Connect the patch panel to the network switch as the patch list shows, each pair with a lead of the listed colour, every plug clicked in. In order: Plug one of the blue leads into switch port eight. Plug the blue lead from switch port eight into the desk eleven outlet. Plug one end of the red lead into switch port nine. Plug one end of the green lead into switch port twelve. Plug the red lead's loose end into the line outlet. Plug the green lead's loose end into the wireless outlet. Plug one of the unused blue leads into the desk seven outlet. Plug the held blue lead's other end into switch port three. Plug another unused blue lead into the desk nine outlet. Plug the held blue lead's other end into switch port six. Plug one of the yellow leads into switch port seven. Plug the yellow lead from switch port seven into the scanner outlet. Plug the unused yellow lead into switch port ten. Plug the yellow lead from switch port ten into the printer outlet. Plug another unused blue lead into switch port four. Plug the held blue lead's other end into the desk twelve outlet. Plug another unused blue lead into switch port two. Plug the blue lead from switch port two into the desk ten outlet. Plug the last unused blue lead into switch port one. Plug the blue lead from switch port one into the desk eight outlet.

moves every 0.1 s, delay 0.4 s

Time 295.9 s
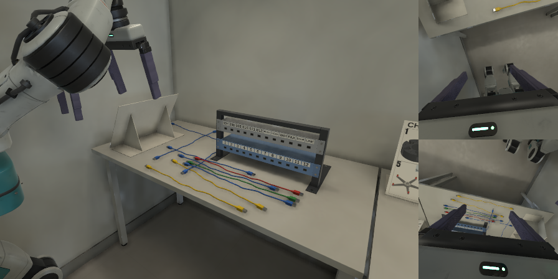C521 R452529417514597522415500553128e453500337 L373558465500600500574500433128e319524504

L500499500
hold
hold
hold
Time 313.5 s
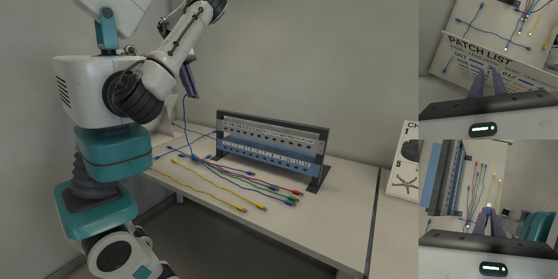C521 R490543473535591478446501416013e502472423 L417567590534594496488500401024e343525542

R555529498500467499500e542532450
R556531498500467500500e537536445
R555534498500468500500
R552537498500471499500
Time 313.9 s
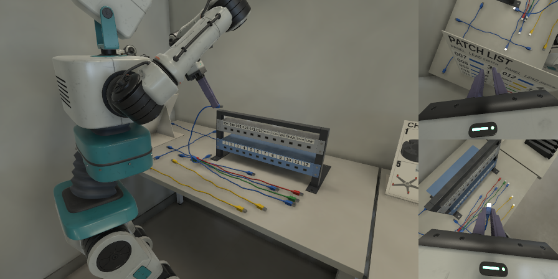C521 R512553471549587497494500400013e516477410 L417567590534594496488500401024e343525542

R544545496500477499500
R536553494501483500500
R530558494501485500500e507532480
R527559496500484499500e505528488
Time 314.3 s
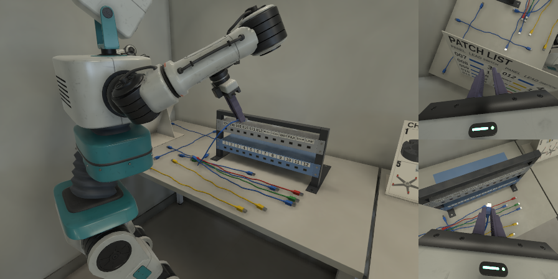C521 R537567470544587521543500410013e532493387 L417567590534594496488500401024e343525542

R525557502500486499500e505527499
R523553508500489500500e505525510
R519539513500494500500e504518518
R515523515501498500500
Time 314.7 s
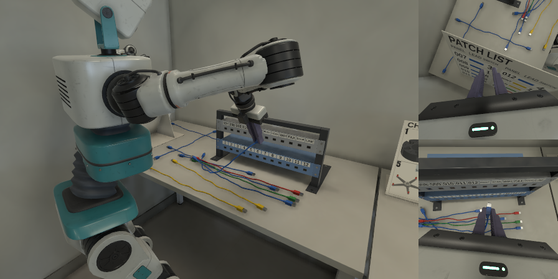C521 R553589468536587534568500427013e537508374 L417567590534594496488500401024e343525542

R509509512
R504502506
hold
hold
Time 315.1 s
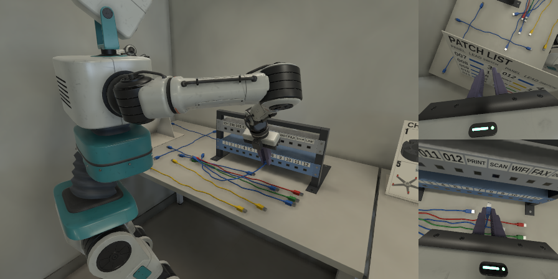C521 R563612470530587539580500440013e539519377 L417567590534594496489500401024e343525542

hold
hold
hold
R502499502
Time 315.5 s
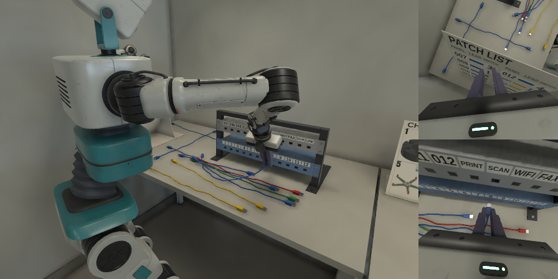C521 R565614473530586540580500440013e539520380 L417567590534594496488500401024e343525542

R503499504
R503500504
R503500504
R504500504
R504500504
R503500505
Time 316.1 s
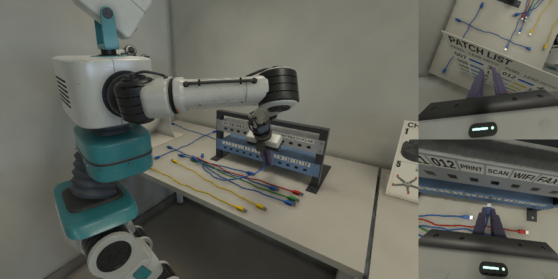C521 R566614474530586540580500440013e539520381 L417567590534594496488500401024e343525542

R504499505
R504499506
R504499506
R504499506
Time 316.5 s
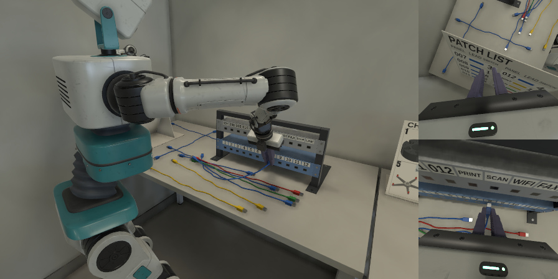C521 R568614476530587540580500440013e539521383 L417567590534594496488500401024e343525542

R505499506
R506499507
R506499508
R505499507
